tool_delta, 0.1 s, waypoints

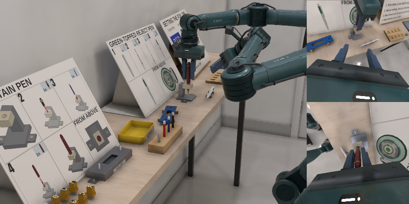R 137 482 1639, 0 100 0, -90 0 44, 21. L 241 419 1519, -48 64 60, 78 0 62, 56. Camera 579, 0 34 94, 100 0 0

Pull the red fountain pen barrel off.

R500500500500500551498 L500500500500500498500
